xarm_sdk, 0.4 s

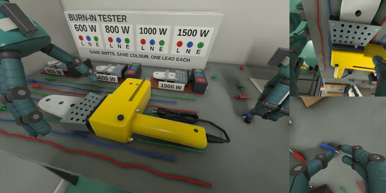R 443 -213 52, 1 0 -100, -92 39 -1, 14, tips 0 -16 145, 12 14 146, -12 15 146. L 320 197 111, 0 -42 -91, 100 4 -1, 126, tips 0 75 145, 12 -74 147, -12 -74 147. Base. Head 14 40. Camera 191 20 249, 75 18 -64, 23 -97 0
right.set_servo_cartesian([443.0, -212.8, 52.3, -179.5, 0.5, -113.0])
right.set_gripper_position(92)
right.move_thumb(0.0, -16.1, 145.3)
right.move_index(11.5, 14.5, 146.2)
right.move_middle(-11.5, 15.0, 146.3)
left.set_servo_cartesian([319.7, 197.2, 111.4, -179.2, 25.1, 92.6])
left.set_gripper_position(850)
left.move_thumb(0.0, 75.2, 145.3)
left.move_index(11.5, -74.0, 146.9)
left.move_middle(-11.5, -73.7, 146.8)
base.move(0.0, 0.0, 0.0)
head.move(13.6, 39.9)

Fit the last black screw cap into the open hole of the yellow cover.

right.set_servo_cartesian([440.5, -213.5, 48.6, -179.5, 0.5, -119.6])
right.set_gripper_position(96)
right.move_thumb(0.0, -16.5, 145.5)
right.move_index(11.5, 14.8, 146.3)
right.move_middle(-11.5, 15.4, 146.4)
left.set_servo_cartesian([319.7, 197.3, 111.4, -179.2, 25.1, 92.6])
left.move_thumb(0.0, 74.2, 145.9)
left.move_index(11.5, -74.1, 147.2)
left.move_middle(-11.5, -74.1, 146.7)
